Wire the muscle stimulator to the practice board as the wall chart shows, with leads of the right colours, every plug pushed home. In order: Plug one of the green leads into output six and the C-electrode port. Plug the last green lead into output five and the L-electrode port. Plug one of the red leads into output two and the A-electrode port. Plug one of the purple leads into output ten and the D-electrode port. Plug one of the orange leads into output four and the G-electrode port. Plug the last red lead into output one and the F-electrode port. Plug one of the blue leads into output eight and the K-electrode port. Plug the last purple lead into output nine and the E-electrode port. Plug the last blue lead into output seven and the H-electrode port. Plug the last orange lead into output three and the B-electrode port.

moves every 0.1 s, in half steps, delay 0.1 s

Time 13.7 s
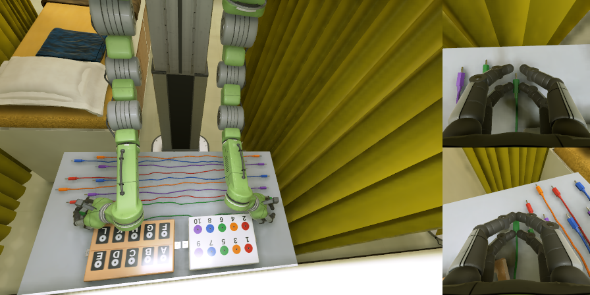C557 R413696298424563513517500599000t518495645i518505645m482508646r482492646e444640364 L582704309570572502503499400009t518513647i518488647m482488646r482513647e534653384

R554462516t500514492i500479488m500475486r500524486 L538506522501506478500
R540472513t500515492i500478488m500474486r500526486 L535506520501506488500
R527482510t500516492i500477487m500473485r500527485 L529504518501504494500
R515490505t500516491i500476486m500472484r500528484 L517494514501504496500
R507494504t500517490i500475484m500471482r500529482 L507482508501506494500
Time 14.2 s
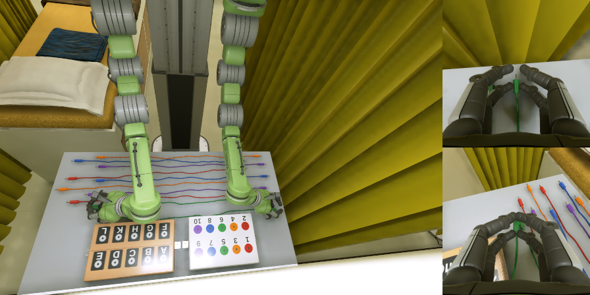C557 R423689301424563513517500599000t518495645i518505645m482508647r482492647e449635366 L590704312579562498498499400009t518513647i518488647m482488647r482513647e534658390

R503496503t500518489i500473483m500470481r500530481 L491470504500510490500
R499498504500502500500t500519489i500472483m500469480r500531481 L474468507499512487500m500501500r500499500
Ri500471482m500467479r500532480 L467470509497514485500
R497498503t500520488i500470481m500466478r500533479 L467476509499512487500
Rt500521487i500469480m500466477r500534477 L474482507500508490500
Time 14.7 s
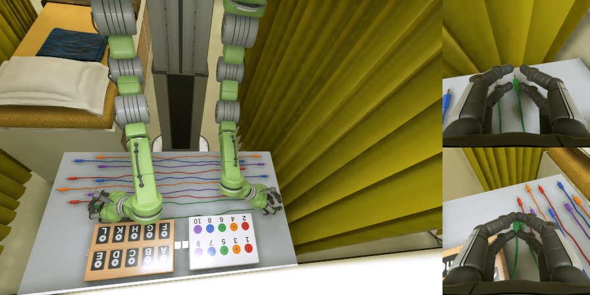C557 R425688301423563514518500598000t518495645i518505645m482508647r482492647e450635366 L586697314584554489487499401009t518513647i518488647m482487647r482513647e531660397

Rt500522487i500469479m500465476r500535477 L485488505500506492500
Rt500522486i500468478m500464475r500536475 L491494502
Rt500523486i500467477m500463474r500537475
Rt500524485i500466476m500462473r500538473
Rt500524484i500465475m500461472r500539472 L500498502
Rt500525484i500464474m500460471r500540471
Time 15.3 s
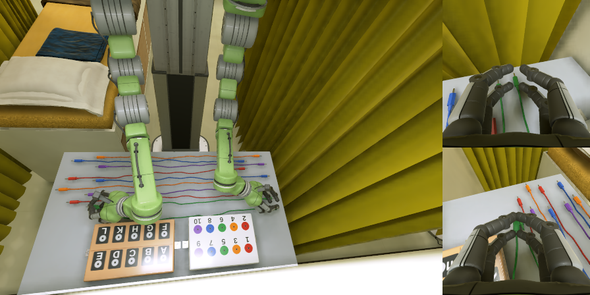C557 R425688301424563514518500598000t518496645i518505645m482508647r482492647e450634365 L583694314586550486484500401009t518513647i518488647m482488647r482513647e530662401

Rt500526483i500463473m500459470r500541470
Rt500526482i500462471m500458468r500541468
Rt500527481i500462470m500458467r500542467
R499498504t500528481i500461469m500457466r500543466
Rt500528480i500460468m500456464r500544465 L500500502
R499498504t500529480i500459467m500455463r500545464
Rt500529479i500459466m500455462r500545463
R499498504t500530478i500458464m500454460r500546461
Rt500530477i500457463r500547460
Rt500531477i500457462m500453458r500547459 L500510500
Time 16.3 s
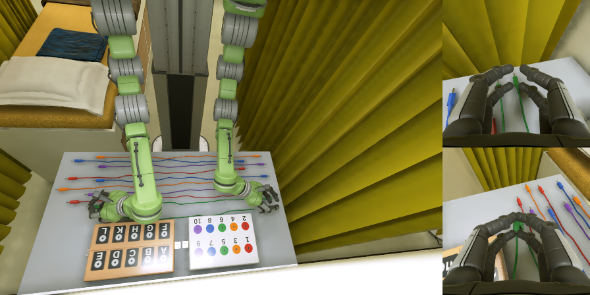C557 R424688302424563514518500598000t518496645i518505645m482508647r482492647e450635366 L583695314586550486484500401009t518513647i518488647m482488647r482513647e530662400

Rt500531476i500456461m500452457r500548458 L499532496500498500500
Rt500532476i500455460m500452456r500548457 L501542494
Rt500532475i500455459m500451455r500549456 L507534495
Rt500533474i500454457m500450453r500550454 L510524500
Rt500534473i500454456m500450452r500550453 L510516502
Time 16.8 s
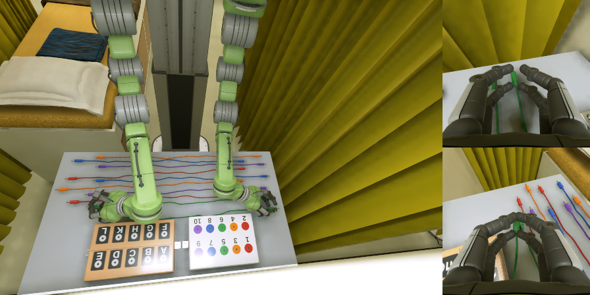C557 R424688302424563514518500598000t518496644i518505645m482507647r482492647e450635366 L584703313586550487485500401009t518513647i518488647m482488647r482513647e530662398

L506508501
L505506503
Lm500499500
Lr500501500
Lm500499500
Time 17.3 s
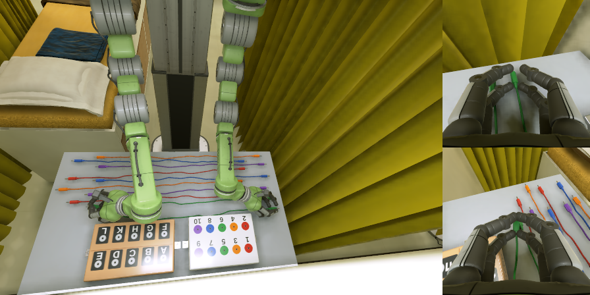C557 R424688302424563514518500598000t518496644i518505645m482507647r482492647e450635366 L586704313586550487485500401009t518513647i518488647m482488647r482512647e530662398

Lm500499500r500501500
hold
L503502503
L504500501
L504498501r500502501
L503500503
hold
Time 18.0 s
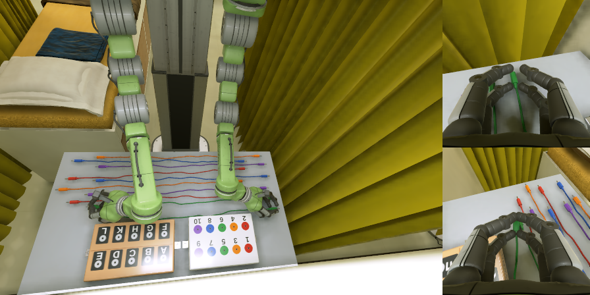C557 R424688302424563514518500598000t518496644i518505645m482507647r482492647e450635366 L586704312586550487485500401009t518513647i518488647m482488646r482512646e531662397

hold
Lt500496500i500503500m500502501r500498501
R500498502 Lt500494500i500505500m500504500r500495500
Lt500494500i500505500m500505500
L500502502t500494500i500505500m500506500r500493500
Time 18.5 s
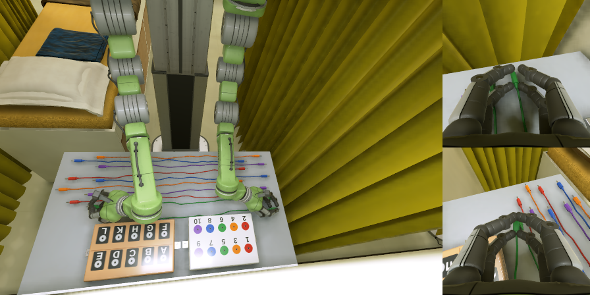C557 R424688302424563514518500598000t518496644i518505645m482507647r482492647e450635366 L586704312586550487485500401004t518510647i518490647m482489647r482512647e531662398

Li500505500m500505500r500496500
Lt500494497i500508496m500509496r500491496
L501502504t500480489i500528484m500528484r500472484
L502498502t500468477i500543466m500544466r500455465
L500490502t500461468i500550451m500551451r500448451
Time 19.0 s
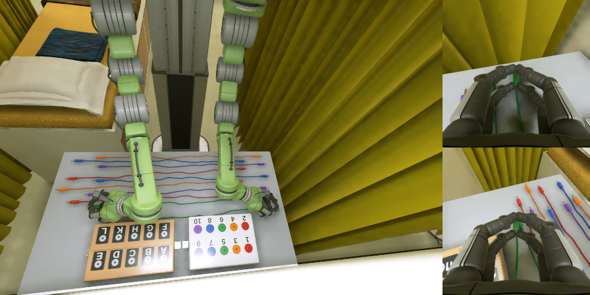C557 R424688302424563514518500598000t518496644i518505645m482507647r482492647e450635366 L586704312586550487485500401000t518504646i518494646m482492647r482508647e531662397

L500482502t500462469
L497474503i500550452
L493466505
L489462504
L487464501
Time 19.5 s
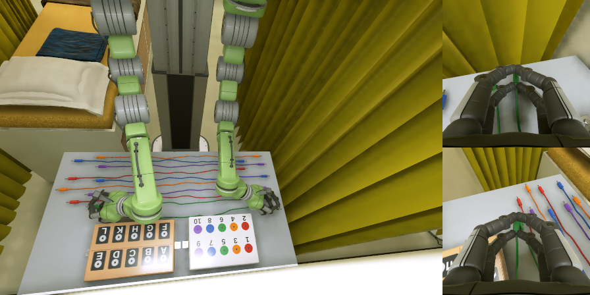C557 R424688302424563514518500598000t518496644i518505645m482507647r482492647e450635366 L586698313586550487485500401000t518503646i518494646m482492647r482508647e530662398

L487472503500498500500
L493484503
hold
L500498502
hold
R499496504 L498496502
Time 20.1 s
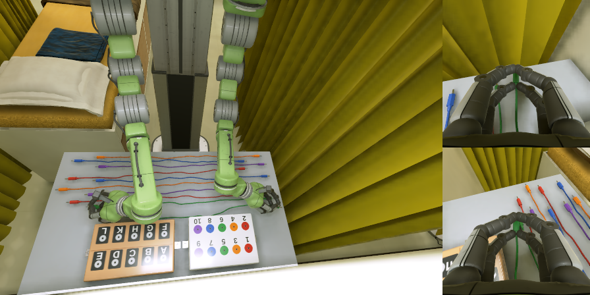C557 R424688302424563514518500598000t518496644i518505645m482507647r482492647e450635366 L584693313586550487485500401000t518503646i518494646m482492647r482508647e530661398

R500484502495504495500 L494484501494494507500
R502470500488510489500 L490468498487488514500
R502458498479518481500 L486454497479478522500
R503450497472524476500 L482448498473470531500
R505448495471526473500 L478448497470468535500
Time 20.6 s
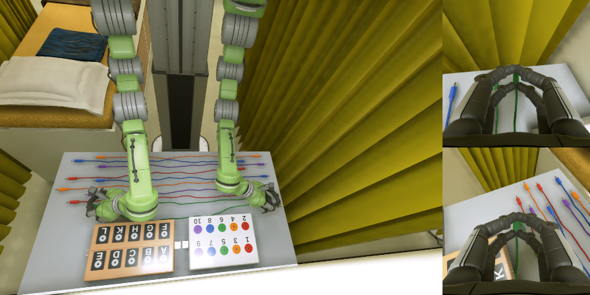C557 R425682301430570513525507597000t518496644i518505645m482507647r482492647e448633367 L582688312582557490495490401000t518503646i518494646m482492647r482508647e530658396

R508454493471526471500 L477452495470466535500
R512462490471526471500 L473458494470466535500
R515470487469526473500 L471460494470468535500
R520480482469526473500 L469464493470468535500
R523488478471526471500 L467466493470466535500
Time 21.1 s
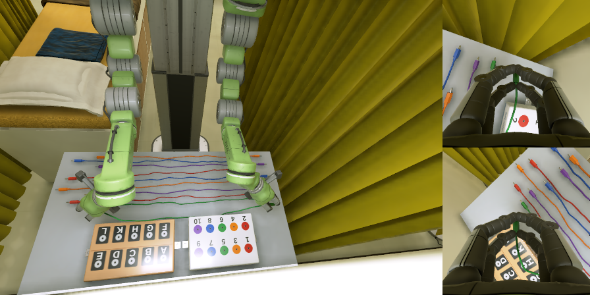C557 R428673298451587507549521585000t518496644i518505645m482507647r482492647e443631369 L575677311564576493528468409000t518503646i518494646m482492647r482508647e532650389

R526496475471526471500 L465468493470466535500
R528500473469526473500 L463470492470468535500
R531504472469526473500 L461474492470468535500
R531504472469526471500 L459480491470468535500
R531504472469526471500 L457488489470468535500
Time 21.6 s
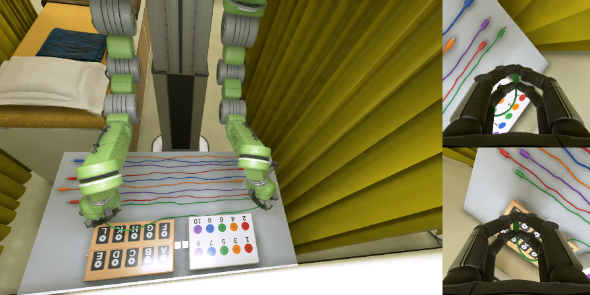C557 R437672290476596487576526560000t518496644i518505645m482507647r482492647e440639369 L564669308538591484567461437000t518503646i518494646m482492647r482508647e534647386

R533504470469526471500 L453494488470468535500
R533506470469526471500 L450500487470468535500
R533506468469526473500 L448504485470468535500
R533506468469526473500 L446504484470466537500
R536508465469526473500 L442506484470466537500
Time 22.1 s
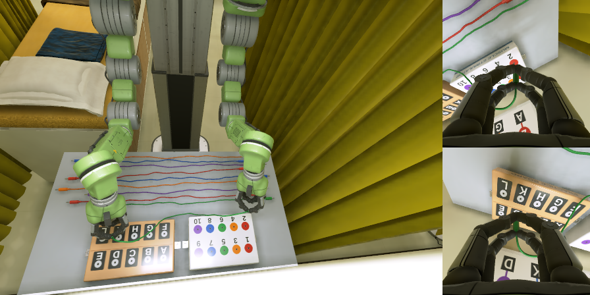C557 R446673280496593464593517533000t518496644i518505645m482507647r482492647e439650371 L550668303516593465592474472000t518503646i518494646m482492647r482508647e534653388

R542514458471524473500 L431512477470468535500
R546524455473522474500 L426520474473472531500
R534540466481514484500 L443536480482482519500
R518550483491506494500 L469548491492492509500
R505540497 L488540498
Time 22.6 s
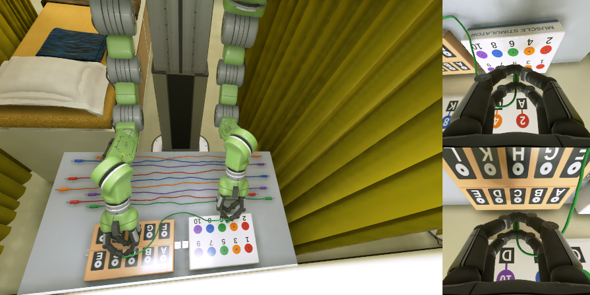C557 R457679269506582443599500511000t518496644i518505645m482507647r482492647e441657375 L533673296503584446600497501000t518503646i518494646m482492647r482508647e530663394

R502522502498500500500 L498524502
R499510504
L499502504
hold
hold
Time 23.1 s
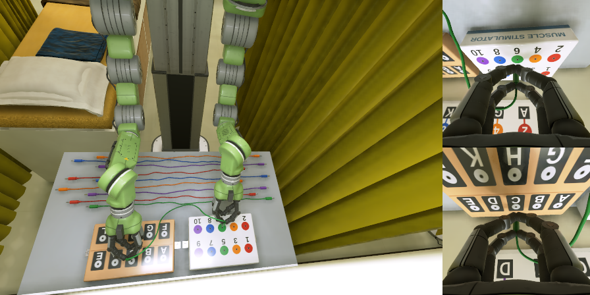C557 R458685268506581442599500510000t518496644i518505645m482507647r482492647e440659376 L531679296502584446600499502000t518503646i518494646m482492647r482508647e530665397

hold
hold
L502498502
hold
hold
